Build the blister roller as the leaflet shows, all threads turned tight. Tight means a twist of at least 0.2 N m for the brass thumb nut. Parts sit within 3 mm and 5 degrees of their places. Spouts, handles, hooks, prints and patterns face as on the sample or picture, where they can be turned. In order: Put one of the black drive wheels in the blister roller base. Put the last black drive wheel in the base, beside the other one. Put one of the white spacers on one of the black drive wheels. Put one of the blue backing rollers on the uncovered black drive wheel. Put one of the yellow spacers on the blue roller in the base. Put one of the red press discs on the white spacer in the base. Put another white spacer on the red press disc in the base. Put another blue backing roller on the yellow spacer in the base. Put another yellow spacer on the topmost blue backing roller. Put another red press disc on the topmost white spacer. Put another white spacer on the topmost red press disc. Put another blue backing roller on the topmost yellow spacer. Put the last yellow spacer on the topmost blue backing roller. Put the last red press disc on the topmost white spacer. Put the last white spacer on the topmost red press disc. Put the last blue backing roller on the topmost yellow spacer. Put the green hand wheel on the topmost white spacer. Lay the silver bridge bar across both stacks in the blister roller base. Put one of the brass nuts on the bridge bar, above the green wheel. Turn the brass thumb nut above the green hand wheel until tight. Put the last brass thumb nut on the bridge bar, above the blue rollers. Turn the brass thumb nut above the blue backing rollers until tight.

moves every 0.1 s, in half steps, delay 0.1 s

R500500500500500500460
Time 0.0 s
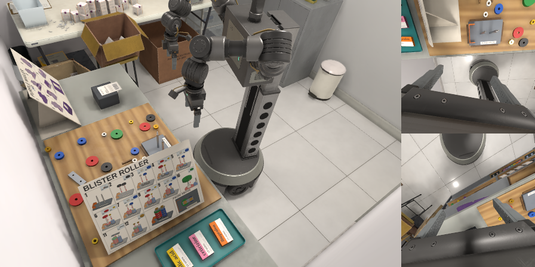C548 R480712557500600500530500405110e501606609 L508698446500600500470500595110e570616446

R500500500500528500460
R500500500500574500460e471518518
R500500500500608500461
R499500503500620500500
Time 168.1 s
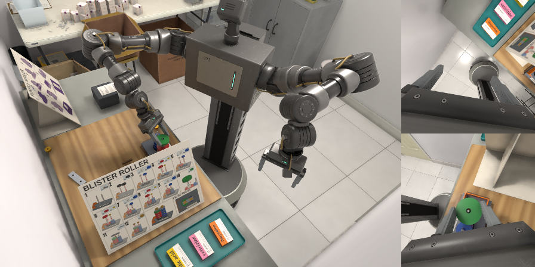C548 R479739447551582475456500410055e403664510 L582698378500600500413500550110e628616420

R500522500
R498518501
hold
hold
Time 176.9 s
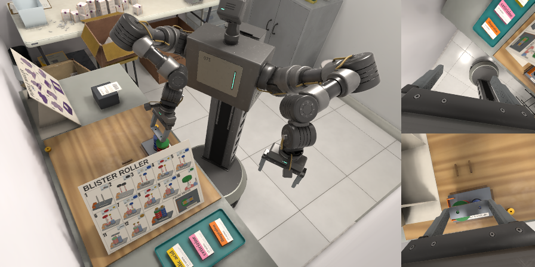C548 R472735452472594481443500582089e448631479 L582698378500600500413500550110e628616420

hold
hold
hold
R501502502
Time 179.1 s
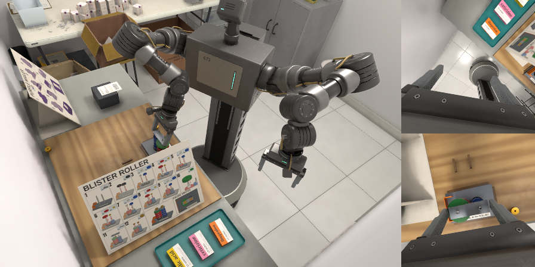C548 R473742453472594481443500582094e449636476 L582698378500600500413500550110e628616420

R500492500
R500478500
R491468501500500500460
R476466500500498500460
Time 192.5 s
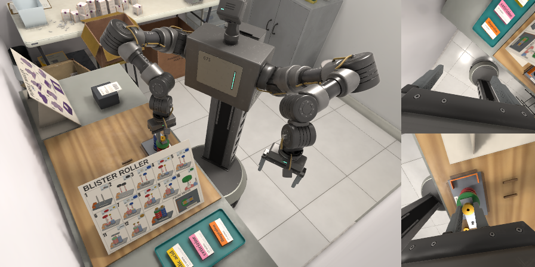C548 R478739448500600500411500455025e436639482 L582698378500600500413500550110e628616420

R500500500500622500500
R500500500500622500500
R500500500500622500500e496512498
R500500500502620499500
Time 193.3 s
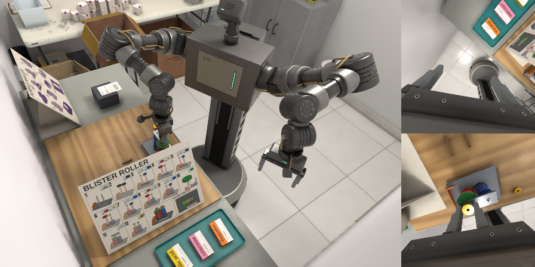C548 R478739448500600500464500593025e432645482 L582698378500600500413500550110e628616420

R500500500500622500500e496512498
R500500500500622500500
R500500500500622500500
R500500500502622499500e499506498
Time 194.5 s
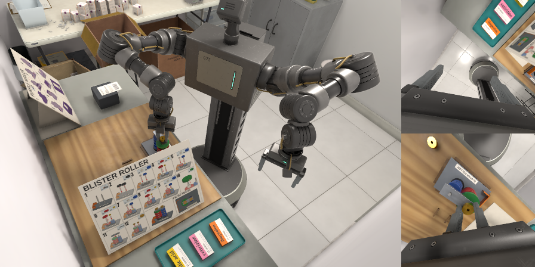C548 R478739448500600500600500492025e431647481 L582698378500600500414500550110e628616420

R500500500500500500510
hold
hold
hold
hold
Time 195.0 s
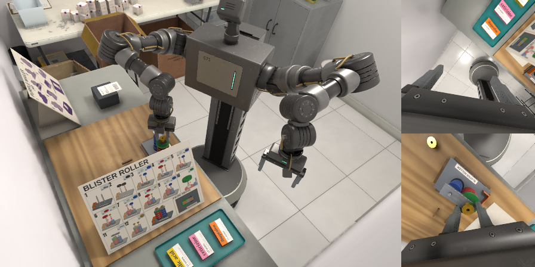C548 R478740448500600500600500492035e431648481 L582698378500600500413500550110e628616420

hold
R500500500500476500500
R500500500500434500500
R500500500500400500500
R500500500500388500500e507484503
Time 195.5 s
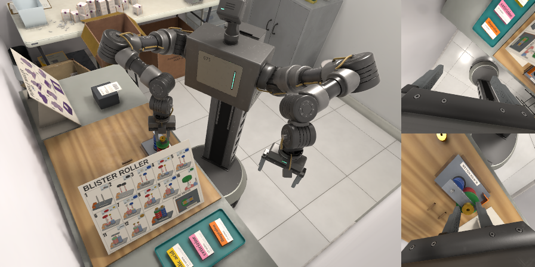C548 R478740448500600500598500520035e432647481 L582698378500600500413500550110e628616420

R500500500500386500500
R500500500500388500500
R501500502500386500500e504486502
R498500501500386500500
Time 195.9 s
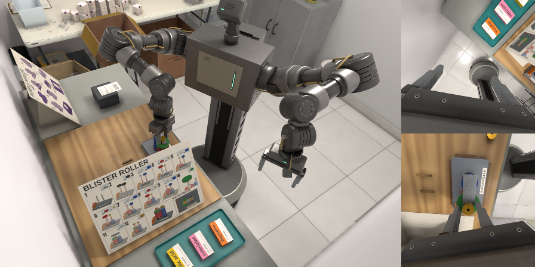C548 R478740448500600500563500577035e433645481 L582698378500600500414500550110e628616420

R498498501500386500500
R500500500500386500500e507484503
R500500500500386500500
R500500500500386500500
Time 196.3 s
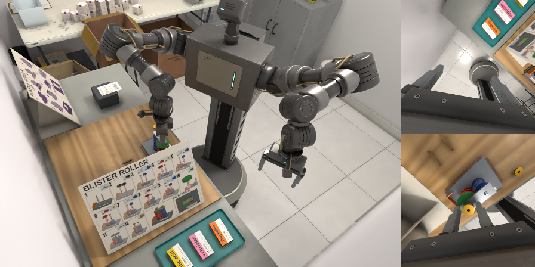C548 R478740448500600500480500598035e434642482 L582698378500600500414500550110e628616420

R501498502500386500500e507486503
R500500500499384498500
R500500500500386500500e508484502
R500500500500386500500
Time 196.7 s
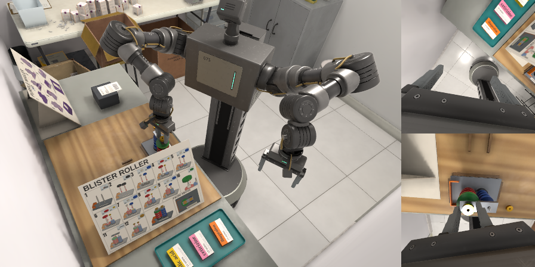C548 R478740448500600500416500555035e436639482 L582698378500600500414500550110e628616420

R500500500500386500500e511482502
R500500500499386498500
R500498500500388500500
R501498502500386500500
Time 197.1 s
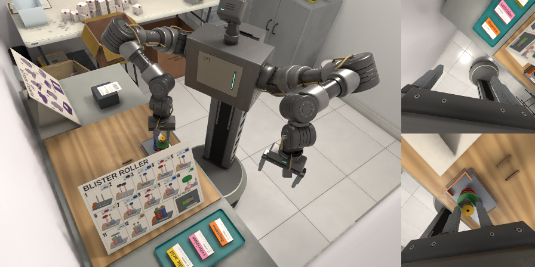C548 R478740448500600500401500490035e438637482 L582698378500600500414500550110e628617420

R498500501500384500500e513484501
R498500501500386500500
R500500500500386500500
R501500502500386500500
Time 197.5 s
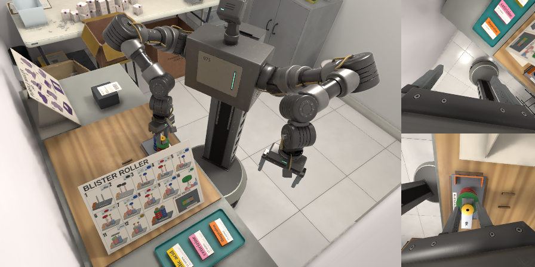C548 R478740448500600500445500417035e440634482 L582698378500600500413500550110e628616420

R500500500499386498500e513484501
R500500500499386498500
R500498500500386500500
R500500500500386500500
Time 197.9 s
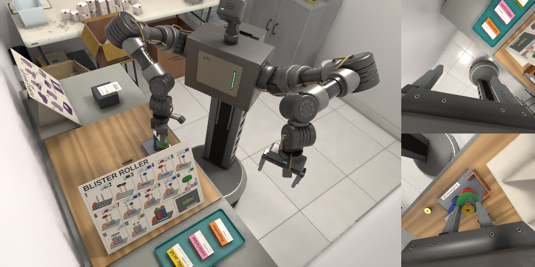C548 R478740448500600500520500402035e442631483 L582698378500600500413500550110e628616420

R500498500500410500500
R500500500500452500500
hold
hold
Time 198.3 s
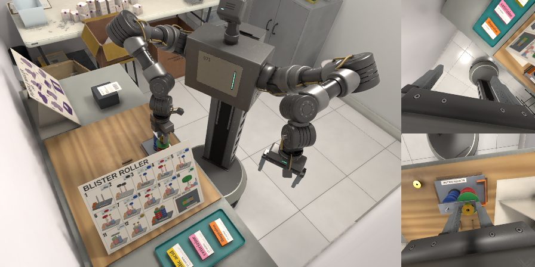C548 R478740448500600500565500424035e444629483 L582698378500600500413500550110e628616420

R500500500500500500464
hold
hold
hold
R500500500
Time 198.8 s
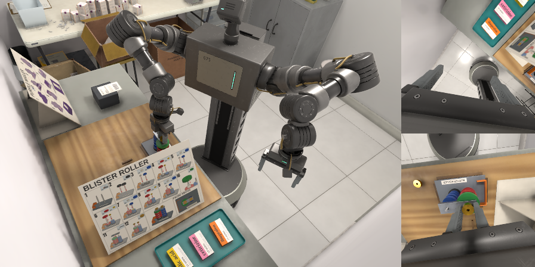C548 R478740448500600500566500425026e444630483 L582698378500600500414500550110e628616420

hold
R500500500500524500500
R500500500500566500500e496504501
R500500500500600500500
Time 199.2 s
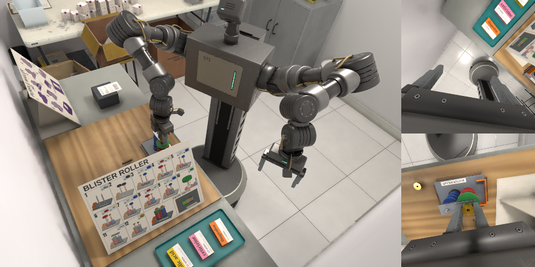C548 R478740448500600500557500418025e443630483 L582698378500600500414500550110e628616420

R500500500500612500500
R500500500500614500500e488512501
R500500500500614500500
R500500500500614500500
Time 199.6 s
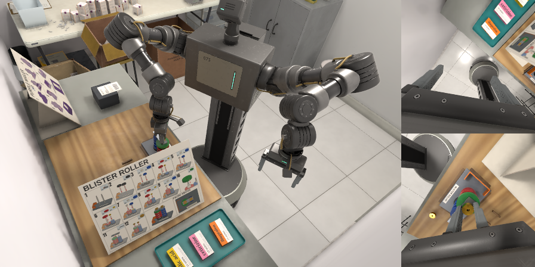C548 R478740448500600500485500401025e441632483 L582698378500600500414500550110e628616420

R500500500500614500500
R500500500500614500500e492510498
R500500500500614500500
R500500500500614500500
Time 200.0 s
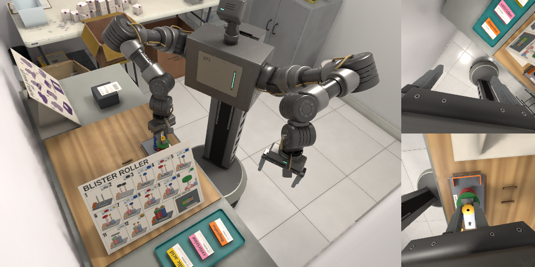C548 R478740448500600500419500441025e439635483 L582698378500600500413500550110e628616420

R500500500500614500500
R500500500500614500500e493512497
R500500500500614500500
R500500500500614500500
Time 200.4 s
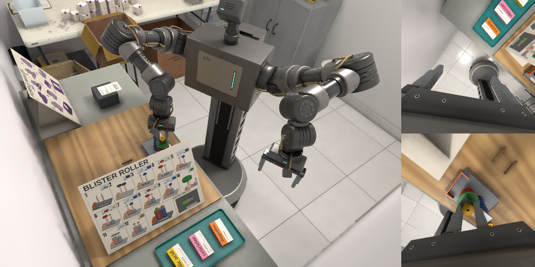C548 R478740448500600500400500506025e437637482 L582698378500600500413500550110e628616420

R500500500500616500500e493512500
R500500500500614500500
R500500500500612500500
R500500500500614500500
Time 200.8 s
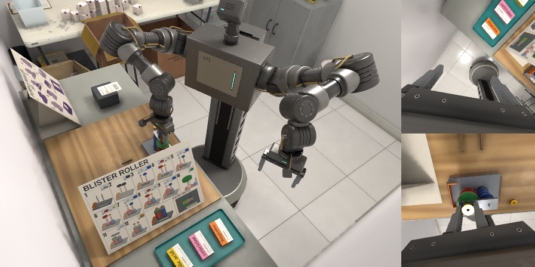C548 R478740448500600500441500581025e435640482 L582698378500600500414500550110e628617420

R500500500500614500500e493512497
R500500500502614499500
R500500500502614499500
R500500500500614500500e494512499
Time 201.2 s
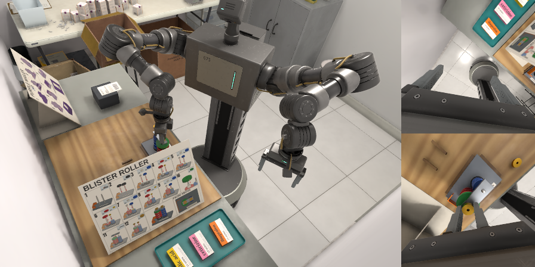C548 R478740448500600500506500600025e434643482 L582698378500600500413500550110e628616420

R500500500500614500500
R500500500500614500500
R500500500500614500500e494510499
R500500500500612500500
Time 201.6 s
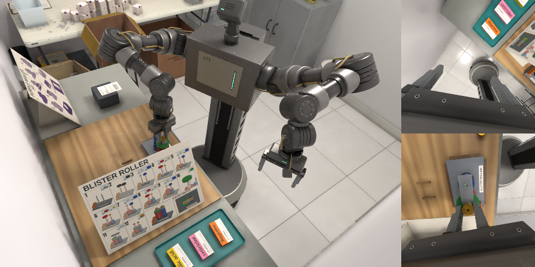C548 R478740448500600500581500559025e432646481 L582698378500600500413500550110e628616420

R500500500500614500500
R500500500500590500500
R500500500500550500500
hold
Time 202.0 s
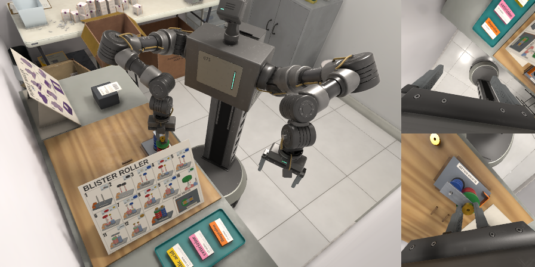C548 R478740448500600500600500499025e431648481 L582698378500600500413500550110e628616420

hold
hold
R500500500500500500510
hold
hold
